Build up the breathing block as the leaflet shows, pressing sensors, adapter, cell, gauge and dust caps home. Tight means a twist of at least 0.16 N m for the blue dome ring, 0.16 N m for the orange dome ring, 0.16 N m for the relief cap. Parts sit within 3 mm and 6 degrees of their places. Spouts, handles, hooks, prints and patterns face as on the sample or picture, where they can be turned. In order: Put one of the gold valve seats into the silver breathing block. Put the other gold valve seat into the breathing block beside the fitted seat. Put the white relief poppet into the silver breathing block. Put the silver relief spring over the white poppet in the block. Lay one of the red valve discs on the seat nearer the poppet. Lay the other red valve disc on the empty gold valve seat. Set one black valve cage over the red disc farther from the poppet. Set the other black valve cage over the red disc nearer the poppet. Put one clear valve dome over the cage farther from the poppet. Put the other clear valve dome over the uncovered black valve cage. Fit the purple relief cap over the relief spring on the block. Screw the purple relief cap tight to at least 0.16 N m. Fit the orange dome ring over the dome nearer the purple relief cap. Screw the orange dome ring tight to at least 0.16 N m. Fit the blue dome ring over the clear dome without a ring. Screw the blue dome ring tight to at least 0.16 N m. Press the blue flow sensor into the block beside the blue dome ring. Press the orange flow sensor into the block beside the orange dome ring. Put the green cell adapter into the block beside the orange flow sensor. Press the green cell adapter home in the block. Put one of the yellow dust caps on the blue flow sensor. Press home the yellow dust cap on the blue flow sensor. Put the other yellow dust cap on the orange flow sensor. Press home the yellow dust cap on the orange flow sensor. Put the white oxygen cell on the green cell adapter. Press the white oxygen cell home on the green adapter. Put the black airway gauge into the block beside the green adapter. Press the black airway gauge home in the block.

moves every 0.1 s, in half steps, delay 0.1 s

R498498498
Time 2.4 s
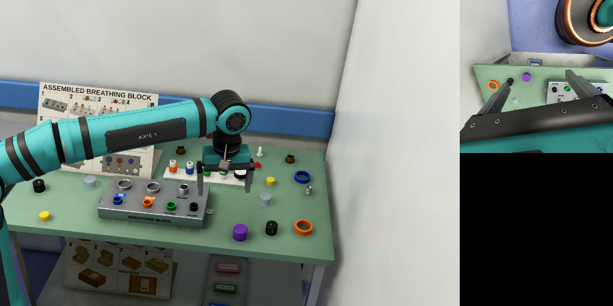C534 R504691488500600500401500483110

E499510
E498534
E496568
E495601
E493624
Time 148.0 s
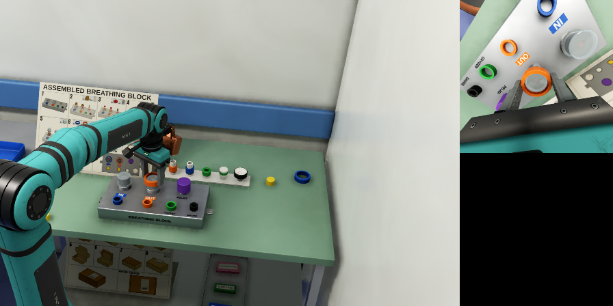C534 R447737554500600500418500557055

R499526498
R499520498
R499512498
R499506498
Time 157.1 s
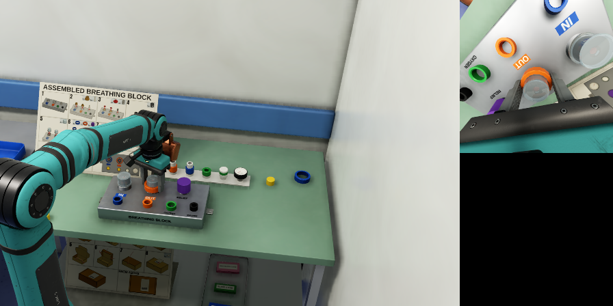C534 R447743554500600500420500560055

R500496500500642500500
R500496500503642499500
R500494500502642501500
R500494500502642500500
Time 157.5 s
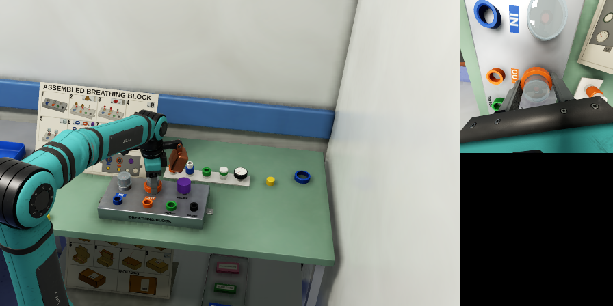C534 R447743554500600500485500599055

R500494498502642500500
R500494498502642500500
R499494498502642499500
R499494498502642499500
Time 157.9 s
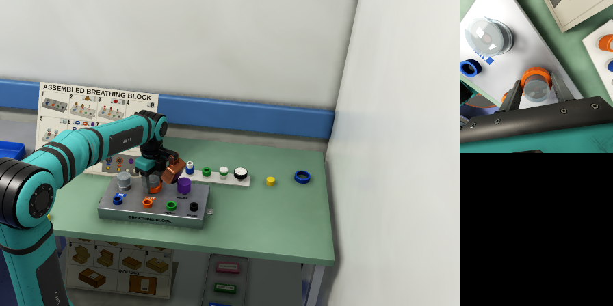C534 R447743554500600500559500581055

R499494499501638499500
R498494499500622500500
R501494498500598500500
R500494498500564500500
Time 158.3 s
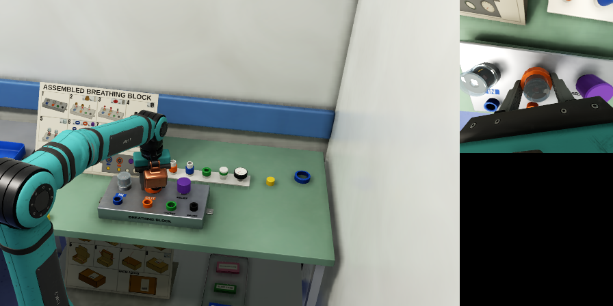C534 R447743554500600500598500518055

hold
hold
hold
hold
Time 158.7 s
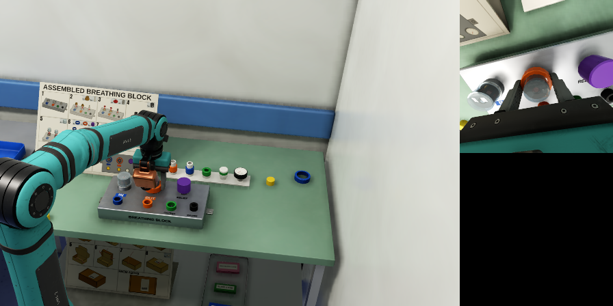C534 R447743554500600500600500490055

hold
R500492498500500498512
hold
R498494498
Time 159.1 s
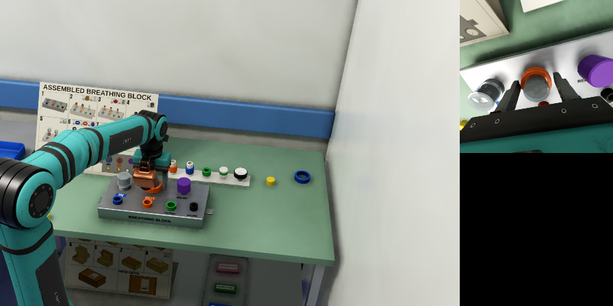C534 R448743554500600500599500490067

hold
R498502498500484500500
R500502498500456500500
R500504498500420500500
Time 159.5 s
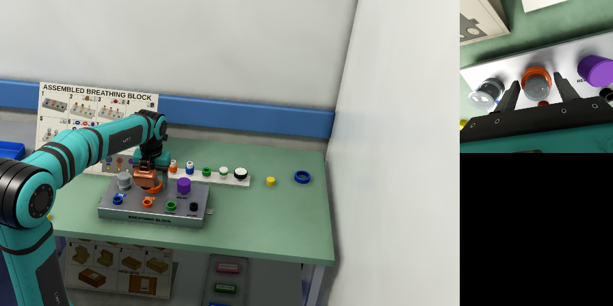C534 R447743554500600500600500493067

R500502498500390500500
R498500498500372500500
R499498498500362500500
R499496497500360500500
